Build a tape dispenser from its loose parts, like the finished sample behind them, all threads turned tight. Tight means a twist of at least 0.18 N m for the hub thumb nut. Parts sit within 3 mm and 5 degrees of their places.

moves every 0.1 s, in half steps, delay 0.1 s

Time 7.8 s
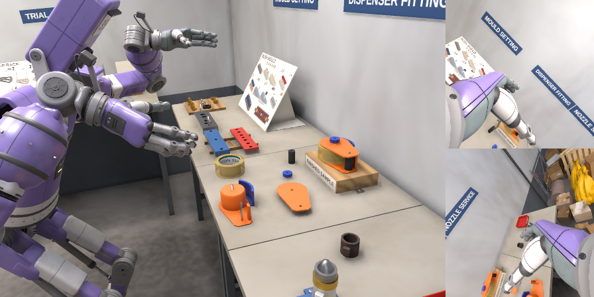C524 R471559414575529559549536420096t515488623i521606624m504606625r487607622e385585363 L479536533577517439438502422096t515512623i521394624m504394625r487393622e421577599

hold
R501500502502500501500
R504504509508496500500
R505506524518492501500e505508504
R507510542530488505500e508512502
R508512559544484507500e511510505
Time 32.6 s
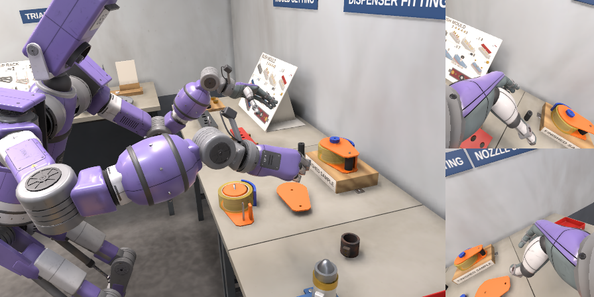C524 R529595422533562571591499459027t515517624i516576626m506543574r490540566e420576378 L531602549560565453439499421096t515512623i521394624m504394625r487393622e428620559

R488502440497492503500 L567586522513498514500
R494500471 L555568518509498511500
L538548511507498506500
L521524506505498504500
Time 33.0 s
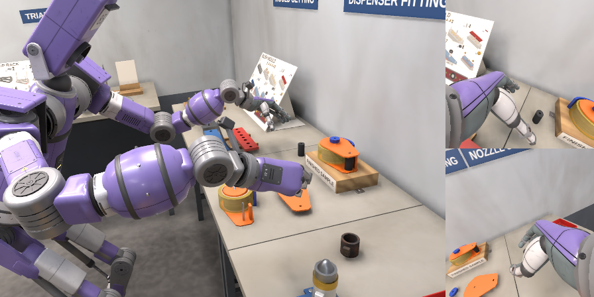C524 R526595411529564571593500463027t515517624i516576626m506543574r490540566e416576375 L543619553554574459440499420096t515512623i521394624m504394625r487393622e432615558

hold
L501496498500500500500
hold
hold
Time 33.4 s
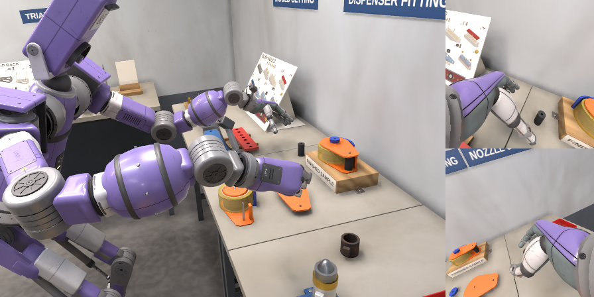C524 R526595411529564571593500463027t515517624i516576626m506543574r490540566e416576375 L545621554553575460440500420096t515512623i521394624m504394625r487393622e434614557

hold
Li499500500m500510500r500504501
Li497500500m500534493r500524499
Li495500500m501555471r501558481
Li495500500m502549457r502560455
Lm502528461r503539449
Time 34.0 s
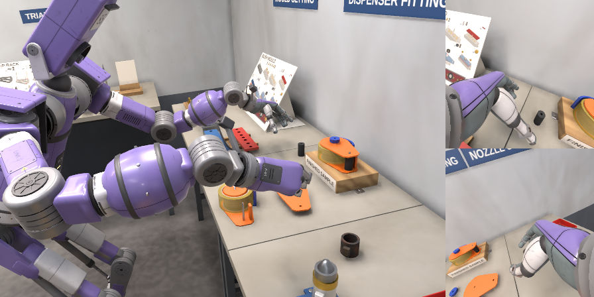C524 R526595412529564571593500463027t515517624i516576626m506543574r490540566e416576375 L545620554553575460440500420085t515512623i518395624m504429617r487422620e434614557

Lm501508479
Lm500502492r501500485
Lm500500495r500500495
Lr500499497
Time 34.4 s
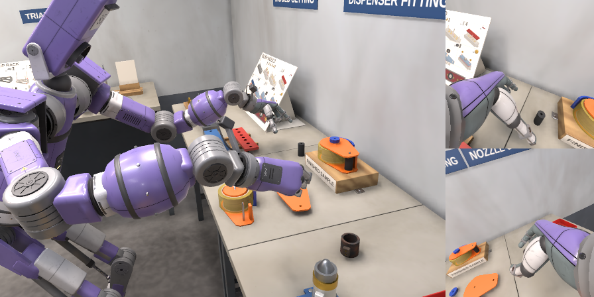C524 R526595412529564571593500463027t515517624i516576626m506543574r490540566e416576375 L545620554553575460440500420072t515512623i515395624m506456578r490460569e434614557

hold
Lr500500499
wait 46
L507508496t500497501i500509502
L514516489t500491502i500514502
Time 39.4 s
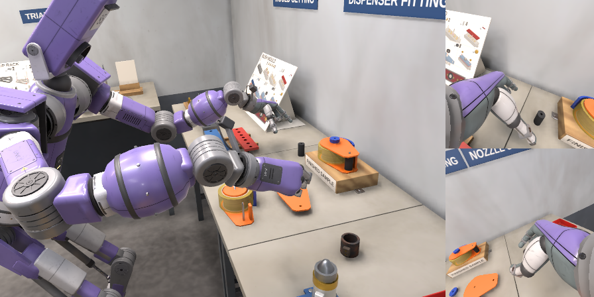C524 R526595412529564571593500463027t515517624i516576626m506543574r490540566e416576375 L545620554553575460440500420072t515512623i515395624m506456575r490460566e434614557

L522524483t500489501i500516501
L527528479t500488500i500512500
L530532477t500490500i500511500
L530532475t500489500i500512500
